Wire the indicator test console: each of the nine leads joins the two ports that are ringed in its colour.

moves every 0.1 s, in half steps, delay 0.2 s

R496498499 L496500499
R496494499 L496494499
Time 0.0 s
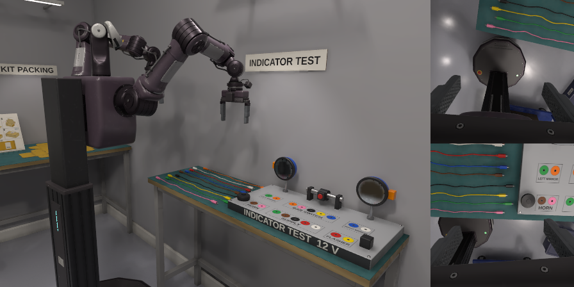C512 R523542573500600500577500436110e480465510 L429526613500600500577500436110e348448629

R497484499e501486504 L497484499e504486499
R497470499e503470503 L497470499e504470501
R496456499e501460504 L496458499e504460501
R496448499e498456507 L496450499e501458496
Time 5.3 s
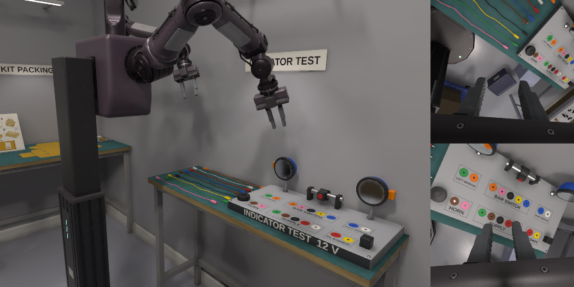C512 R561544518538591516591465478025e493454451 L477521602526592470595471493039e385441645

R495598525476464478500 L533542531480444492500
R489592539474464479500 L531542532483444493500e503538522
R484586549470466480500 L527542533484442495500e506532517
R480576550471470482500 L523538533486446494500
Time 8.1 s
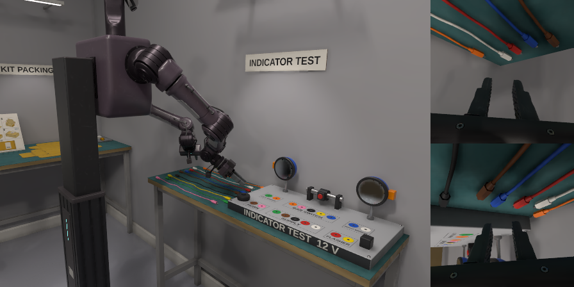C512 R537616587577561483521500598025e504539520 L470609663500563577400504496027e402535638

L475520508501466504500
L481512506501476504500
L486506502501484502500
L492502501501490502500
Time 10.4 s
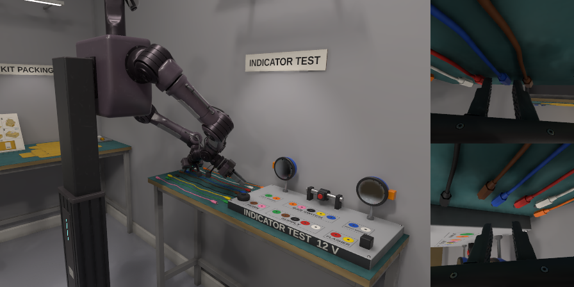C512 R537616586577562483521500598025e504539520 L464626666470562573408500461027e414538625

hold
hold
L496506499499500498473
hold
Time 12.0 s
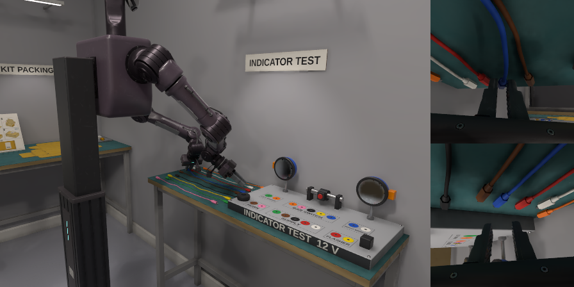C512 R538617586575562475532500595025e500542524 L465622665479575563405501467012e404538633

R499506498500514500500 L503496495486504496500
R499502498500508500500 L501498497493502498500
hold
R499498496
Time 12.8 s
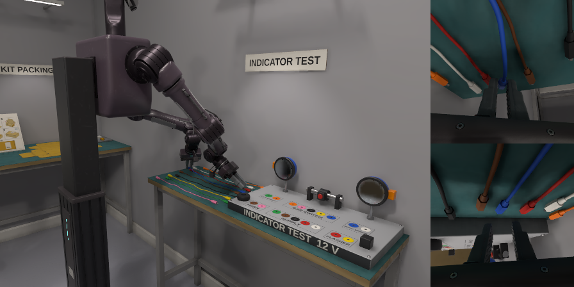C512 R537620586570562464545500589025e496543528 L466620664486585551404501472012e400537636

L499500498
hold
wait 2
R498506501
R499516503
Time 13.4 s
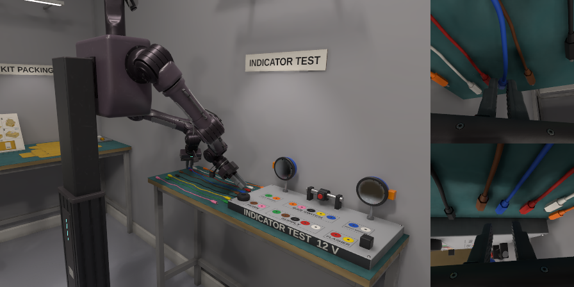C512 R537620586570562465545500589025e496543528 L466621664486585551404501472012e401537636

R497526505
R497530503
R498522501
R499512498
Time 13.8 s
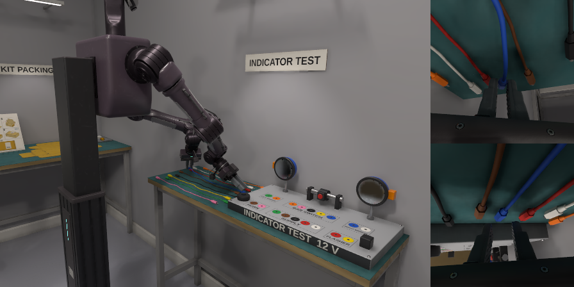C512 R537624587570562464545500589025e494542532 L466621664486585551404501472012e401537636

R497506499500500500500
hold
R499504496500498500474
hold
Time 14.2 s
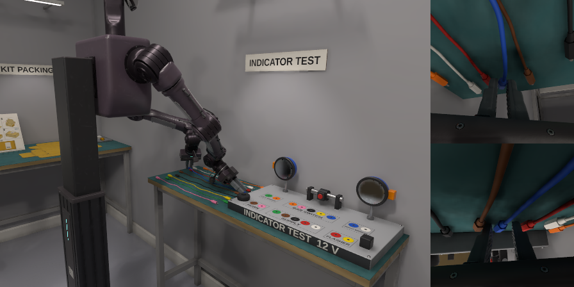C512 R537626587571561464546500589026e493542534 L466621664486585551404501472012e401537636

R499504496501500502500
hold
hold
hold
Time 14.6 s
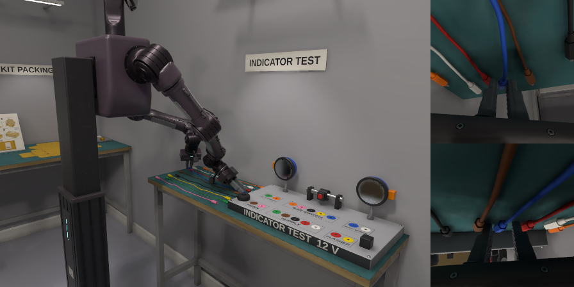C512 R537626587571561464545500589023e493542534 L466621664486585551404501472012e401537636

hold
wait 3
R498502494506500500500 L500494494503498495500
R498500494513500500500 L500490487503498491500
R496494493519500500500 L498486480505496484500
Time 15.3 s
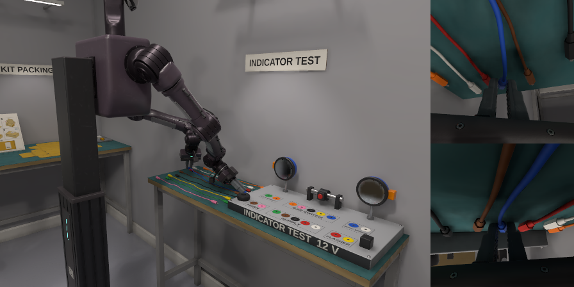C512 R537626587571561464545500589012e494542533 L466621664486585551404501472012e400537636

R494488489525502500500 L498482473507494475500
R494478489534502502500 L497474463508492466500
R494474489542502501500 L497466457507490458500
R494468487549502503500 L499460450505490450500
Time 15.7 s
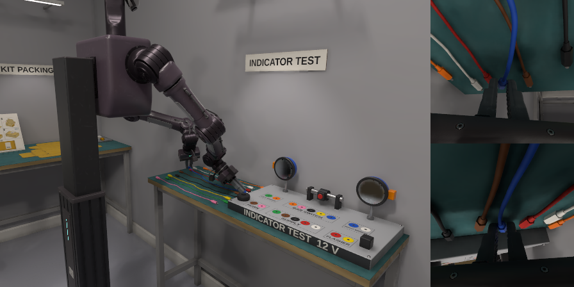C512 R537625586570566474546485588011e500542521 L466617659498584554407518469012e390538639

R491466486554502506500 L504454446502492447500
R492462488555504508500 L507448443496492447500
R494460487554504512500 L509446444487492447500
R494458487554506516500 L514444447478492450500
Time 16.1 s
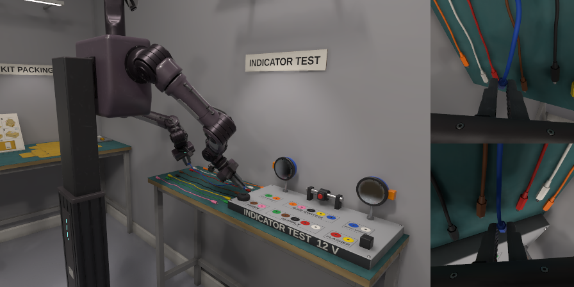C512 R535618583568573500548455575011e509536501 L466608648524578558422551464012e378530648

R493454485551506521500 L519440448471494455500e475452527
R494452487547508527500 L524440450462494462500e468474512
R494448489543512530500 L531440454457492465500
R494444489538514534500e497464440 L537442457453490473500
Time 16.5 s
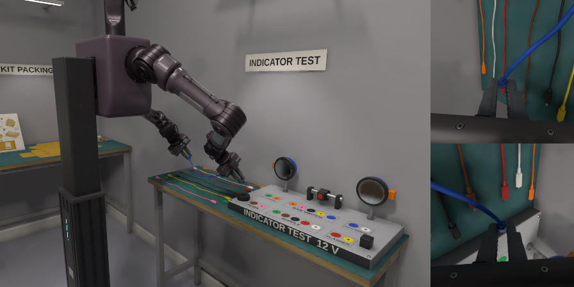C512 R534608581558577527560437550011e512526482 L470596636549574546447567448012e371520654

R495440491536514539500e501458451 L542442459450488480500
R496436495531518543500e503460463 L548444461448484487500
R495430497527520546500 L552444460447480492500
R494424500524520547500 L558446458449476493500e562518491
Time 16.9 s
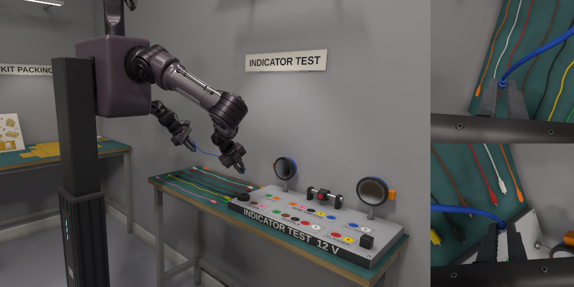C512 R533595579540580545580446525011e511518470 L479583627560577523464552422012e370523652

R493418504521522546500 L559448456455472496500
R492420507518520543500 L558452458460472498500
R490426509514518537500 L555456461466472498500
R492436509512516530500 L546464466474476498500
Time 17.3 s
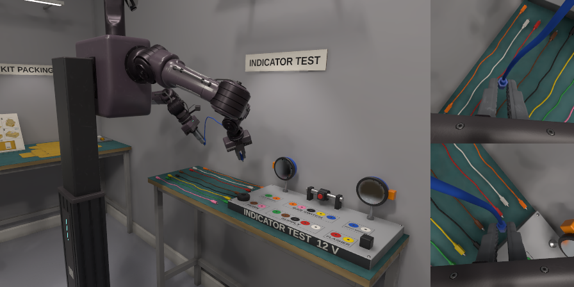C512 R532578580520582554597474504012e512510466 L492571618561579505483520404012e385527649

R492446509510512524500 L535472472480480498500
R492460509507508517500 L524480482487484500500
R494472506506504511500 L515486487494490500500
R495486504504502505500 L506492494
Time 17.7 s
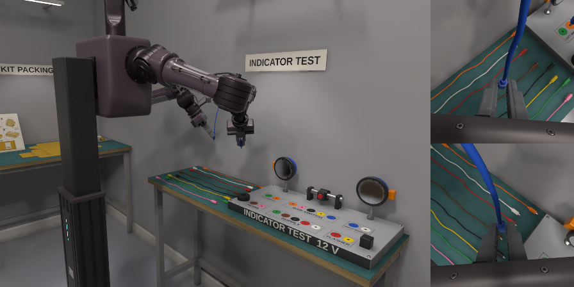C512 R531566581508580560600496492011e513507466 L502564611561579501500502400012e396529645

L500498500499498498500
R496498499
L496498499500500500500
hold
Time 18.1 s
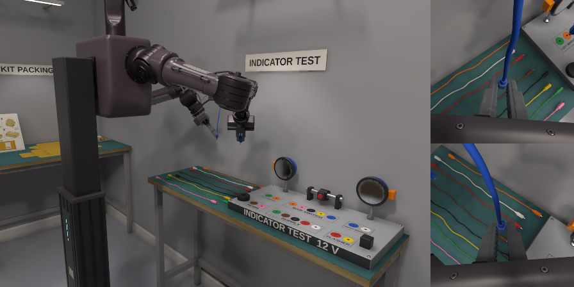C512 R531563582506579561600500490011e513506466 L504563610562579502503500400012e398529644

hold
hold
hold
R496498501 L496498501
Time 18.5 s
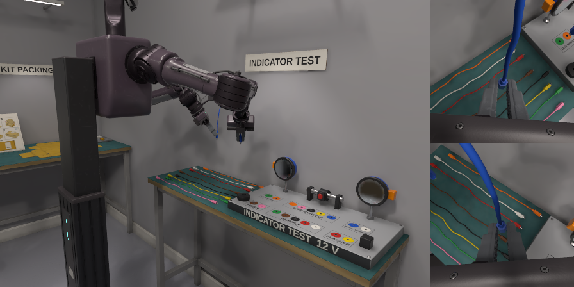C512 R531563582506579561600500490011e513506466 L504563610561579502503500400012e398529644

L494498502
R496498501
hold
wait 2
B500498499
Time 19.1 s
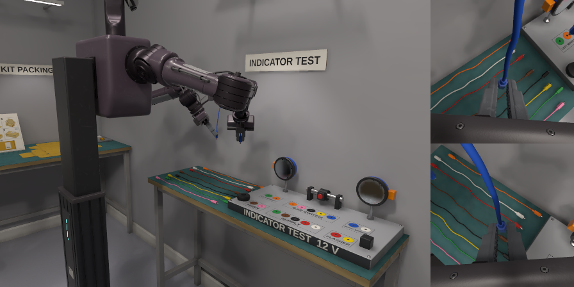C512 R531563582506579561600500490011e513507466 L504563610561579502503500400012e398529644

B501493498
B502486497
B502479495
B503472492
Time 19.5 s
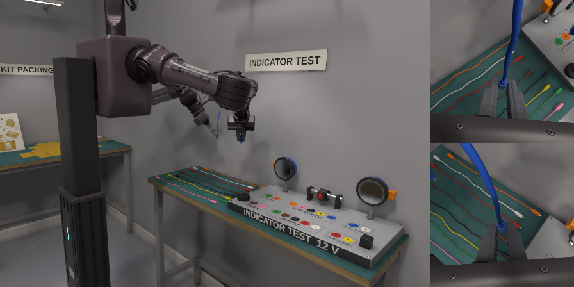C512 R532563580507579561599499490011e515507463 L506563608562579501502500400012e401529643

B504466491
B504461490
B504456488
B505451487
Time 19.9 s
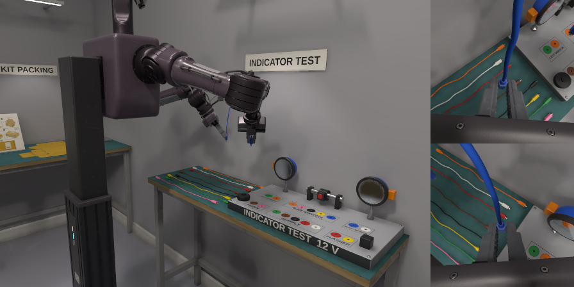C512 R545563567508579561599500487011e524507451 L519563596561579500500500400012e414529633

B506447486
B506444485
B505442485
B505441485
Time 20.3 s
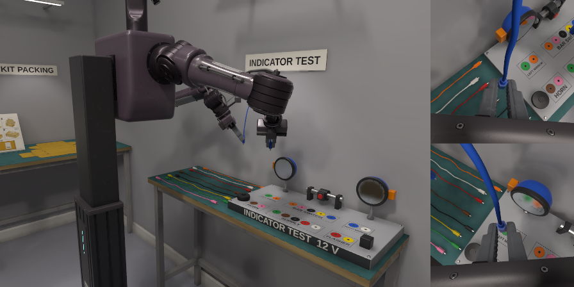C512 R564563545511579560599500483011e538507430 L539563575561579497495500400012e436529617

L496498499 B506440484
B506441484
B506443485
B506445485
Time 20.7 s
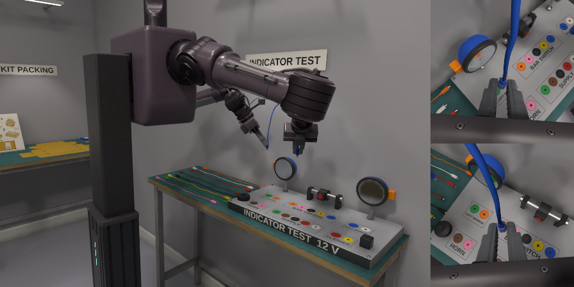C512 R584563519514579560598500478011e552506406 L561563550561579494491500400012e460529598

B505448486
B505451487
B504456489
B504461490
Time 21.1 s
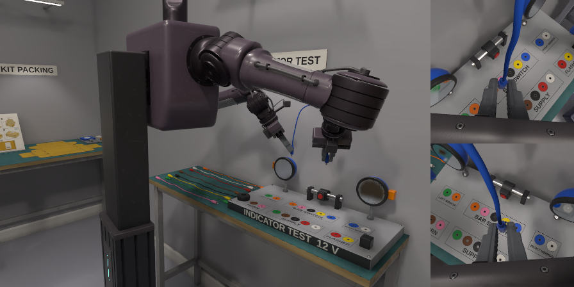C512 R601563496516579559597500474011e564507384 L579563528561579492486500401012e480529580

B504467491
B503473493
B502480495
B501486496
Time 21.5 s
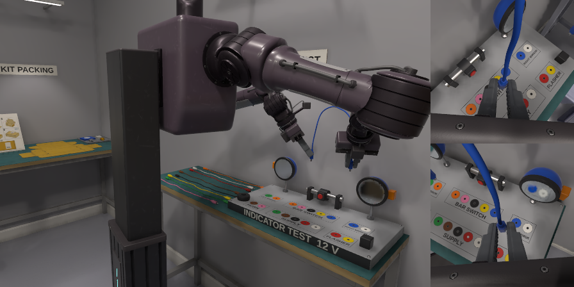C512 R611563480518579559596500471011e572507370 L591563513560579490484500401012e492529567

hold
R496498501
hold
hold
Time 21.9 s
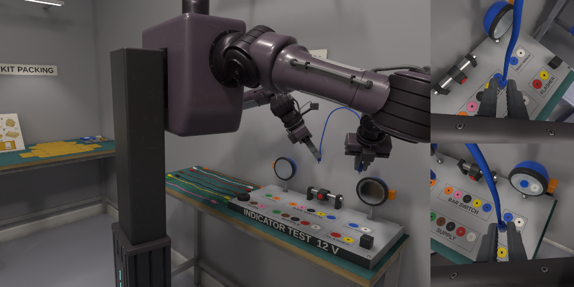C512 R613563476518579559596500471011e573507366 L593563509560579490483500401012e495529564

hold
hold
hold
hold
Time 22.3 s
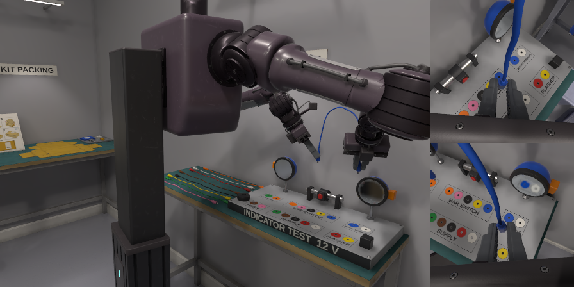C512 R613563477518579559596500471011e573507366 L593563510560579490483500401012e495529564

hold
hold
hold
hold
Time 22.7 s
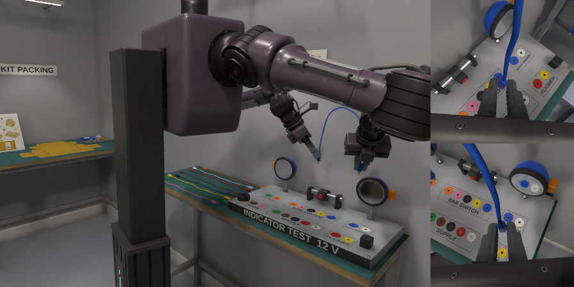C512 R613563476518579559596500471011e573507366 L593563510560579490483500401012e495529564

R502502499500496500500 L498502501500502500500
R505506503500492500500 L501508504500506500500
R510510505500488500500 L502516508500510500500
R515516508500484500500 L504522511497514499500
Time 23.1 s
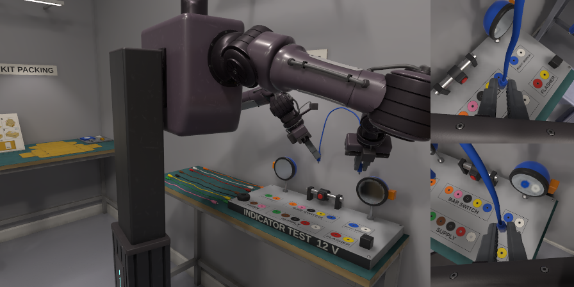C512 R614564477516579559596500474011e573507367 L593564510560579488481500402012e495529564

R518524511500480500500 L507532510497516499500
R521534512501478502500 L511544507499516498500
R522546516501478502500 L516556503500514500500
R519558521500478500500 L520566502498514501500
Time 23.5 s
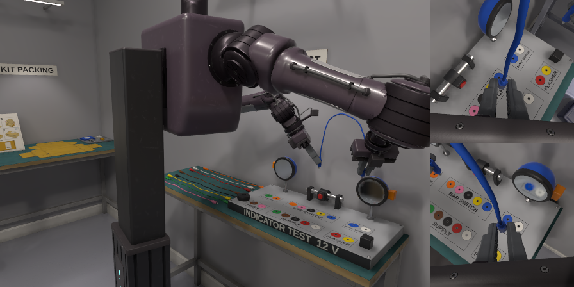C512 R619570479507579561599501488011e576512372 L595572512559579481470499405012e492530565

R512570525500484500500 L522574497498510501500
R507578529500490500500 L523578495499504498500
R502586531499494498500 L522580489
R497590530 L522580489
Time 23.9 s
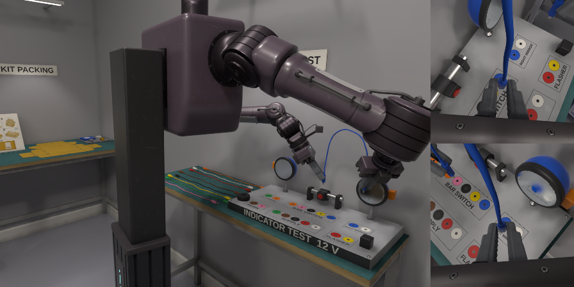C512 R622583483498579562600502500011e579517380 L600586511556579476463498407012e492533563

R497584528 L520572489e526510471
R497572524 L517562493500500500500
R498556520 L513548494
R497542516500500500500 L506538494
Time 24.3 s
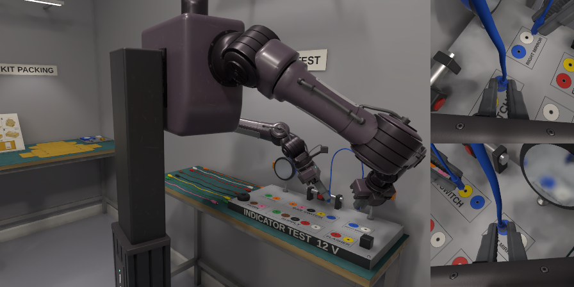C512 R622604490498579562600501502011e579528392 L606604509557579476463499407012e497537556

R494526508 L503522497
R497514503 L500510500
R496506501 L498504501
hold
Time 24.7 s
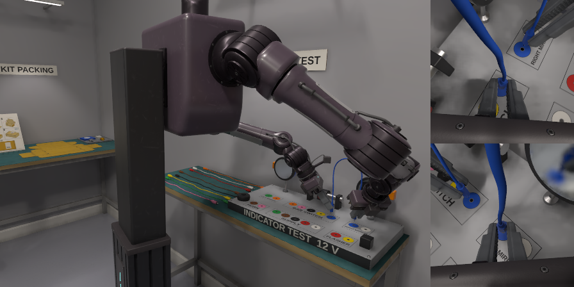C512 R622611493497579562600502502011e578530396 L608611508557579476463499407012e499538552

hold
hold
hold
R498502501 L496502499
R497506499 L497508499
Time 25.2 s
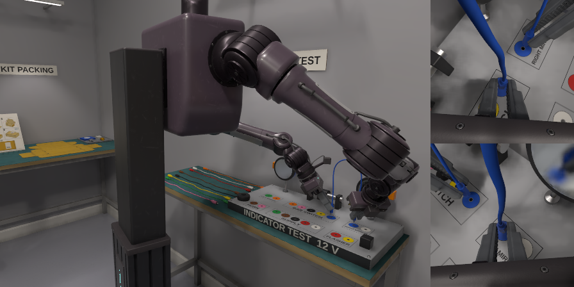C512 R622612493497579562600502502011e578531396 L608611508557579476463499407012e499538552

R497510499 L497510499502502499500
R497510499 L497510499
R496510501 L496510501500500500500
R496510499498500501500 L494510502
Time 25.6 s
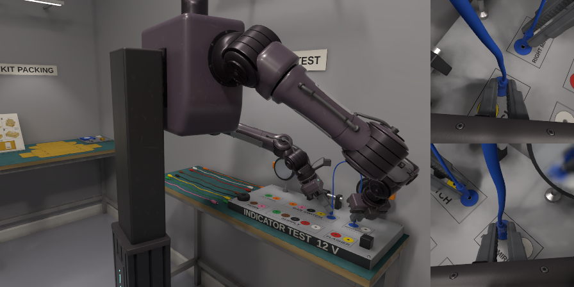C512 R622614493497579562600502502011e578531397 L608613508557579476462499407012e499539551

R495510497 L492512502501500502500
R495514497496500501500 L492516502
L492516502501500504500
hold
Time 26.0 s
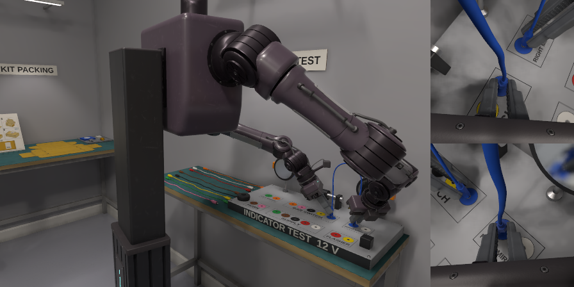C512 R622615493497579561600502502011e578532398 L608614508557578476462499407012e499539551

hold
R494514496 L490520503502500506500
R494520494 L490524503
R494522494494500502500 L489528504502500508500
R494524494 L489530504
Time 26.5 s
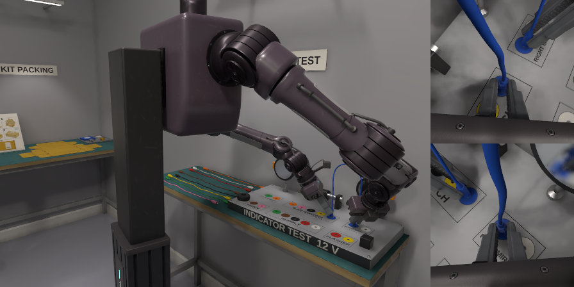C512 R622616493497578562600502502011e578532398 L608615508557578476462500407012e500539550

hold
L489526504
hold
hold
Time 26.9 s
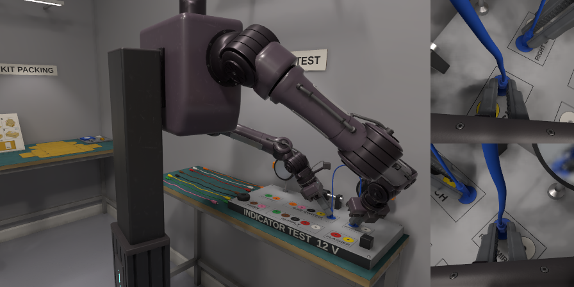C512 R622617493497579561600502502011e578532399 L608616508557579476462499407012e500539550

R493520492 L487524504
hold
R494510496496500501500 L492512502501500504500
R497500499498500501510 L496500501500500500510
R498498501500500500508 L496498501500500500508
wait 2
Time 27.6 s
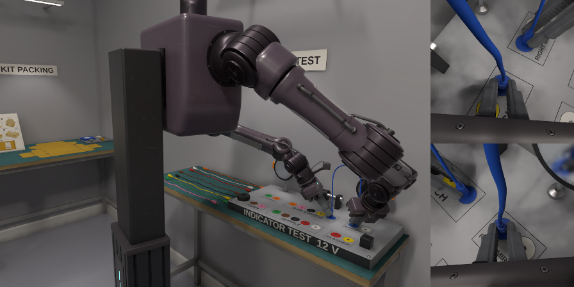C512 R622617493497579562600502502011e578532398 L608616508557578476462500407012e499540550

hold
hold
R496496499 L496496501
R497494497 L496494501
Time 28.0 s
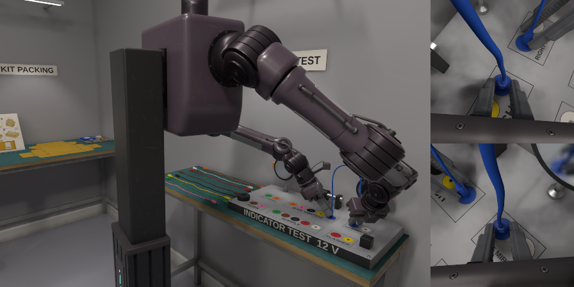C512 R622617493497579562600502502019e578532398 L608616508557579476462500407020e499540550

R497490497 L494490502
R498482494 L490484503
R497474490 L489474504
R497460484 L483460506
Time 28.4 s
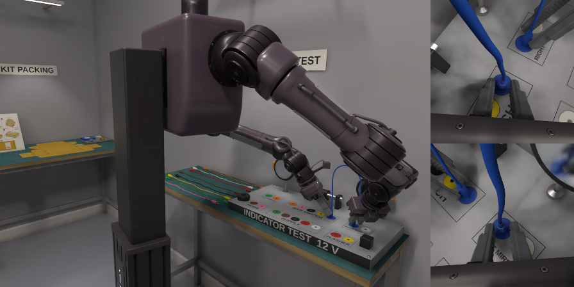C512 R622615492497579562600502502019e578531397 L607614509557579477462500407020e498539552

R498446480 L478446509
R496430476 L473430509e485482532
R498418473 L471420509e486478536
R499410471e509458462 L470410512
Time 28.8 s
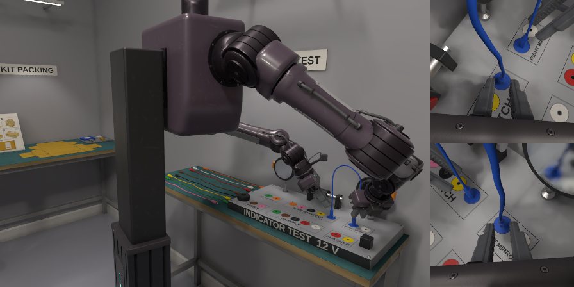C512 R622606488497579562600502502019e578527389 L604605510557579477462500407020e494537558

R497404470500502500500 L470406512500498500500
R493408471500506500500 L471406507500494500500
R488416475500508500500 L472412503500490500500
R481424479500514500500 L477420499500488500500
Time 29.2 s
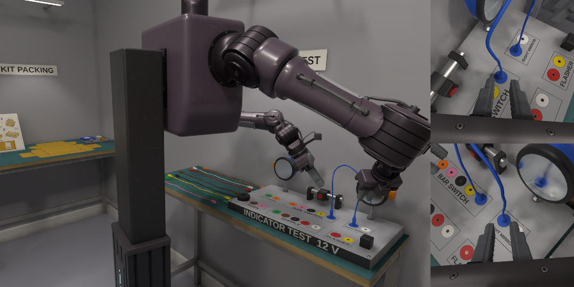C512 R623586482499579562600501500019e578518379 L598585512558579478464500407020e490533565

R476434483500520500500 L481432493500486500500
R474446490499522498500 L487446492500484500500
R473458494499522498500 L491460490500484500500
R476470497500520500500 L493472492500486500500
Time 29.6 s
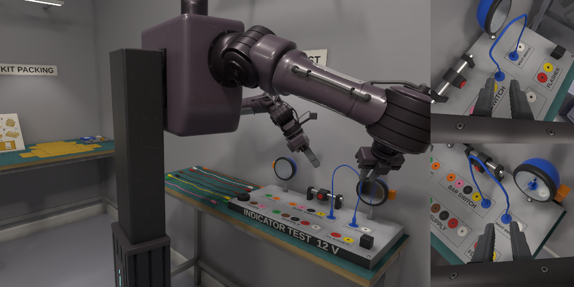C512 R619570477507579561599501488019e575511370 L593569511560578484473500404020e492531566

R479478499500518500500 L494482494500490500500
R483484499501514497500 L497490497500494500500
R487490500501508497500
R493494498500504500500 L496498501
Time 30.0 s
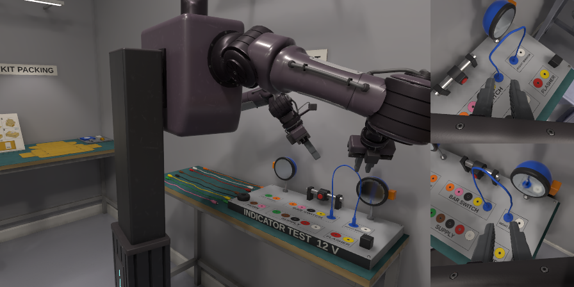C512 R614564476516579559596500473019e573507366 L592563510561578489482500402020e495530564

hold
R496498501
hold
hold
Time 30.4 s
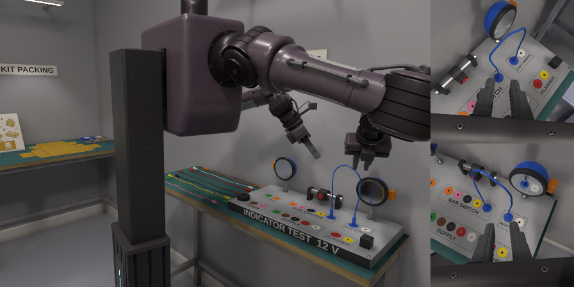C512 R613563476518579559596500471019e573507366 L592563510561578489483500402020e495530564

hold
B500502500
B500509502
B501518505
B502528508
B502536510
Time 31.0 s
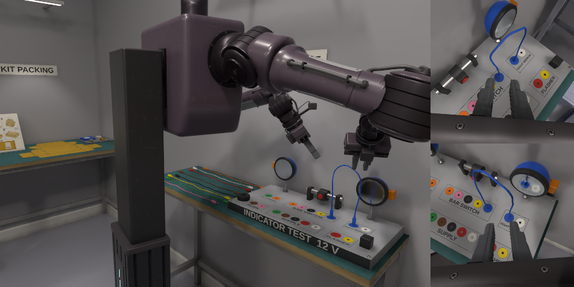C512 R612563478518579559596500471019e572507370 L591563511561579490483501401020e492530568

B502544512
L496498501500500500500 B503551514
L497498497 B503557515
B503561516
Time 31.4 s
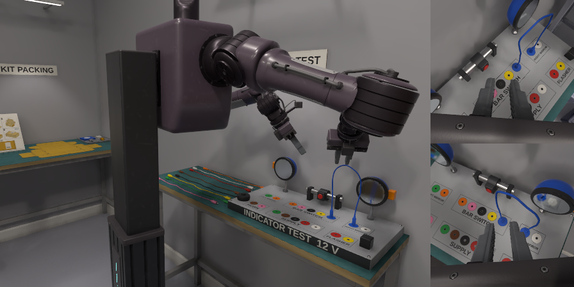C512 R603563499516579560597500474019e566507390 L581563531561579492486500401020e478530585

B503564517
B503566518
B502567518
B503567518
